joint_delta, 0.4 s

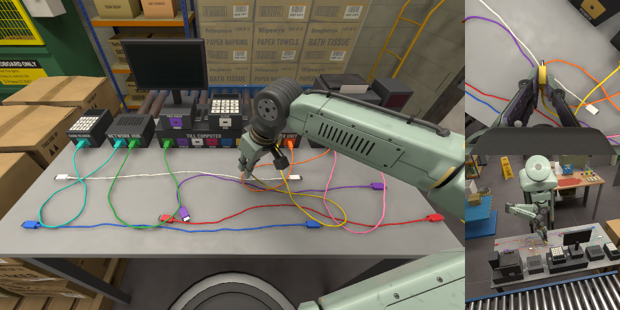R joints 83 108 -75 130 110 -75 11, 610 -44 73, 20 16 -97, 63 -78 0, 12. Torso joints 614. Base. Head 0 45. Camera 237 0 496, 71 0 -71, 0 -100 0

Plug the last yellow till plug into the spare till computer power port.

R429512491471436472804488
